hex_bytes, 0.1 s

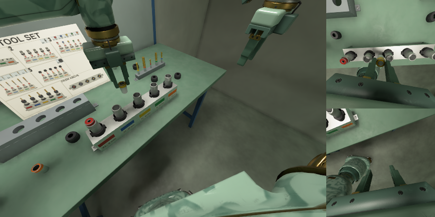R 267 170 343, 0 100 0, 77 0 64, 49. L -137 225 292, -1 100 -1, 88 1 48, 25. Base. Camera 421, 0 78 63, 100 0 0

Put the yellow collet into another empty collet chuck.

7FF8048028008008008D77EF8668517F57FE832FFE800800800
